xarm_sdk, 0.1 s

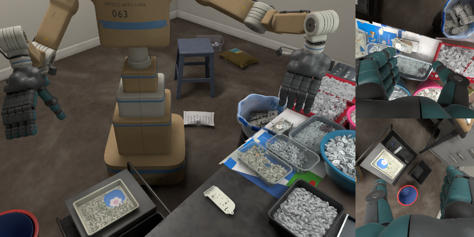R 644 -250 873, 43 22 -87, 89 -26 37, 156, tips 0 -96 181, 43 93 184, 14 93 184, -14 93 184, -43 93 184. L 519 645 881, -2 4 -100, -84 55 3, 97, tips 0 63 181, 43 -60 184, 14 -60 184, -14 -60 184, -43 -60 184. Camera 1357 188 1457, -78 1 -63, 1 100 0
right.set_servo_cartesian([644.2, -249.8, 872.8, 156.8, -18.2, 81.0])
right.set_gripper_position(850)
right.move_thumb(0.0, -95.9, 180.6)
right.move_index(42.7, 93.0, 183.6)
right.move_middle(14.2, 93.0, 183.6)
right.move_ring(-14.2, 93.0, 183.6)
right.move_little(-42.7, 93.0, 183.6)
left.set_servo_cartesian([518.6, 645.0, 880.6, 178.0, 1.3, -123.2])
left.set_gripper_position(529)
left.move_thumb(0.0, 63.0, 180.5)
left.move_index(42.7, -60.2, 183.7)
left.move_middle(14.2, -60.2, 183.7)
left.move_ring(-14.2, -60.2, 183.7)
left.move_little(-42.7, -60.2, 183.7)

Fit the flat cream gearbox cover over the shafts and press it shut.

right.set_servo_cartesian([644.7, -249.2, 872.7, 157.0, -18.0, 81.2])
right.move_thumb(0.0, -95.8, 180.6)
right.move_index(42.7, 92.8, 183.7)
right.move_middle(14.2, 92.8, 183.7)
right.move_ring(-14.2, 92.8, 183.7)
right.move_little(-42.7, 92.8, 183.7)
left.set_servo_cartesian([521.3, 640.1, 873.2, 177.5, 0.2, -131.7])
left.set_gripper_position(534)
left.move_thumb(0.0, 63.6, 180.5)
left.move_index(42.7, -60.6, 183.7)
left.move_middle(14.2, -60.6, 183.7)
left.move_ring(-14.2, -60.6, 183.7)
left.move_little(-42.7, -60.6, 183.7)
